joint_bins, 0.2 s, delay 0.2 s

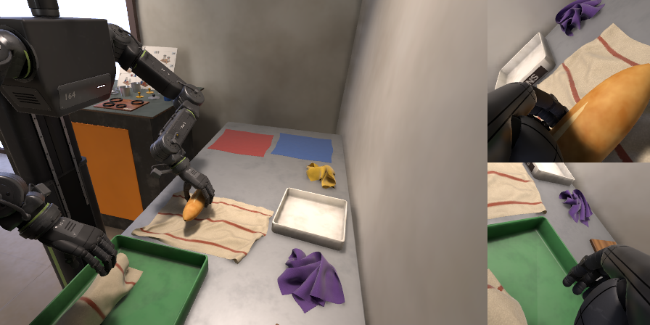R joints 46 94 -83 124 43 -24 37, 379 -352 946, 0 0 -100, 94 34 0, 52, tips 12 7 104, 18 71 106, 3 72 105, -10 72 102, -23 74 92. L joints 48 23 -94 102 7 -78 91, 444 6 852, 5 0 -100, -100 3 -5, 47, tips 13 -8 104, 18 -67 105, 3 -67 105, -10 -66 102, -23 -67 92. Torso joints 830. Base. Camera 755 -643 1383, -22 85 -48, 97 26 3

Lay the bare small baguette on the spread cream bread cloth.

128 128 128 128 128 128 128 165 128 128 128 128 128 128 128 128 128 128 128 128 128 128 128 126 124 128 122 127 129 128 102 128 128 128 128 128 128 128 128 128 128 128 128 128 128 128 128 128 128 128
